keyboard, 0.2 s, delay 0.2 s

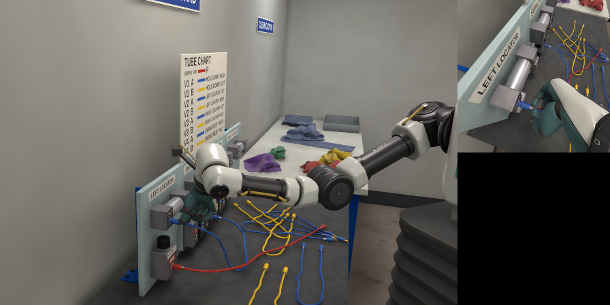R -107 471 982, -49 85 -16, 30 34 89, 0, tips 13 37 107, 19 53 110, 7 45 63, -10 43 55, -22 42 51. Base. Camera 1510, 1 26 96, 100 -3 0

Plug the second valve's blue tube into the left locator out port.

> d6 s2
